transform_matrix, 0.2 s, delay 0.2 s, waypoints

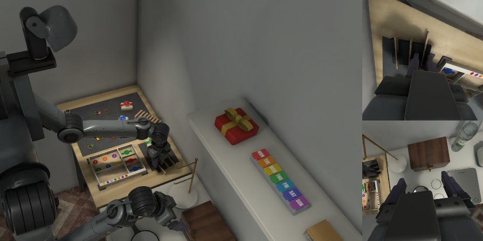R 441 -270 283, 59 0 -81, 0 -100 0, 94. L 567 108 27, 0 0 -100, -99 -17 0, 22. Base. Camera 86 -762 1382, 38 57 -73, 88 -46 10
right matrix: 0.811 0.002 0.586 0.441 0.001 -1.000 0.002 -0.270 0.586 -0.001 -0.811 0.283; gripper: 0.094
left matrix: 0.168 -0.986 -0.001 0.567 -0.986 -0.168 0.000 0.108 0.000 0.001 -1.000 0.027; gripper: 0.022
base: 0.000 0.000 0.000

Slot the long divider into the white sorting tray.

left matrix: 0.177 -0.984 -0.001 0.567 -0.984 -0.177 -0.001 0.108 0.001 0.001 -1.000 0.025; gripper: 0.000
